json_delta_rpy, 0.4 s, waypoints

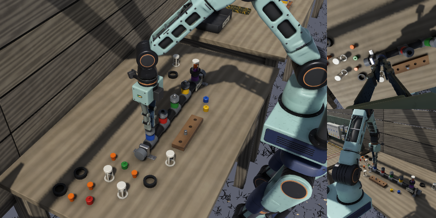R 458 287 121, 0 0 -100, 0 -100 0, 11. Base. Camera -97 1059 1004, 41 -64 -65, -85 -53 -1

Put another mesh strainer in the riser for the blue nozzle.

{"arm": {"position": {"x": -0.1, "y": 0.0, "z": -0.2}, "rotation": {"roll": -0.2, "pitch": 0.2, "yaw": -0.1}, "grip": 0.16}, "base": {"forward": -0.1, "left": -0.1, "turn_left": 0.0}}
